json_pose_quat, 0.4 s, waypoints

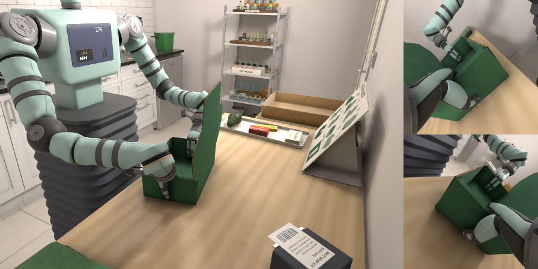R 467 -149 20, 1 0 -100, -18 98 0, 4, tips 13 32 103, 16 48 104, 4 49 103. L 411 96 30, 3 -9 -100, -25 96 -9, 7, tips 13 -32 102, 17 -51 104, 3 -52 103. Base. Camera 855 -723 528, -40 82 -41, 89 45 2
{"right": {"position": [0.467, -0.149, 0.020], "rotation": [0.004, -0.090, 0.996, 0.000], "gripper": 0.004, "thumb": [0.013, 0.032, 0.103], "index": [0.016, 0.048, 0.104], "middle": [0.004, 0.049, 0.103]}, "left": {"position": [0.411, 0.096, 0.030], "rotation": [0.007, -0.128, 0.991, -0.047], "gripper": 0.007, "thumb": [0.013, -0.032, 0.102], "index": [0.017, -0.051, 0.104], "middle": [0.003, -0.052, 0.103]}, "base": [0.000, 0.000, 0.000]}

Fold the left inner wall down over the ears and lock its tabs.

{"right": {"position": [0.467, -0.149, 0.019], "rotation": [0.003, -0.090, 0.996, 0.003], "gripper": 0.000, "thumb": [0.019, 0.061, 0.087], "index": [0.017, 0.030, 0.095], "middle": [0.004, 0.043, 0.100]}, "left": {"position": [0.411, 0.096, 0.024], "rotation": [0.012, -0.127, 0.990, -0.050], "gripper": 0.000, "thumb": [0.016, -0.051, 0.093], "index": [0.017, -0.038, 0.098], "middle": [0.004, -0.048, 0.102]}}
